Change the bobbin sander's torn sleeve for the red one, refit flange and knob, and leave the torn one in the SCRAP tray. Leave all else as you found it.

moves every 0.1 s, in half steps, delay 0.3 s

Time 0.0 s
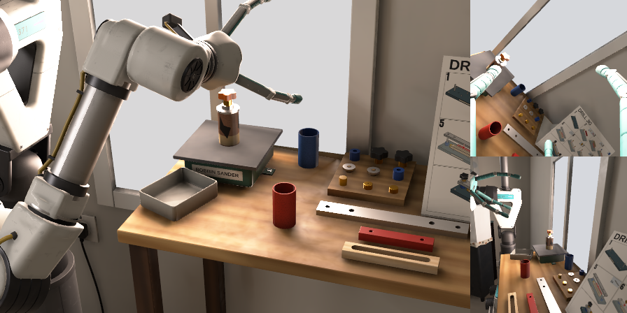C528 R500606536538530587589462475175t500404700i583548700m417548700e413650454

R499498503
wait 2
R499500503e490496503
Re487494504
Re480490505
Re478488506
R500500504e477484507
Re475482508
Re472480511
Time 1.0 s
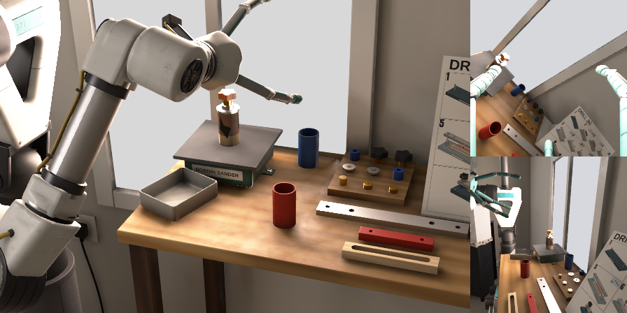C528 R500606536538530588589462475175t500404700i583548700m417548700e411649455

R499500503e470476512
Re468474511
Re468472511
Re468470511
Re469468513
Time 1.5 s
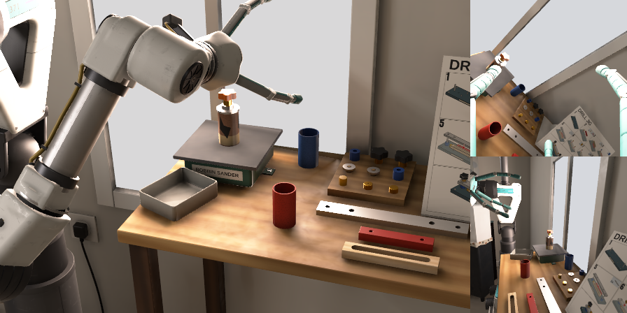C528 R500606537538530588589462475175t500404700i583548700m417548700e406645457

Re469466513
Re469466513
Re470466512
Re472466511
Re472466511
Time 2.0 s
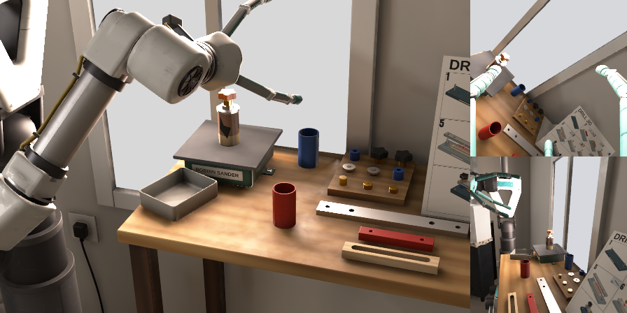C528 R500606537538530588589462475175t500404700i583548700m417548700e400638460

Re474464510
Re474464510
R497498504e474464510
Re477464511
Re477464511
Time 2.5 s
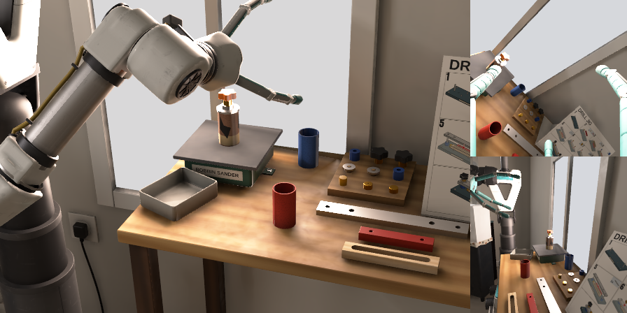C528 R500606536538530588589462475175t500404700i583548700m417548700e395631462

R500496504e478462511
Re480464510
Re484470508
Re487476506
hold
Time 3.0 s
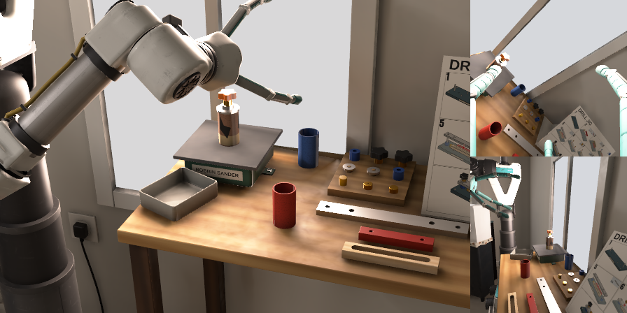C528 R500606537538530588589462475175t500404700i583548700m417548700e391624465

Re492486502
hold
hold
hold
hold
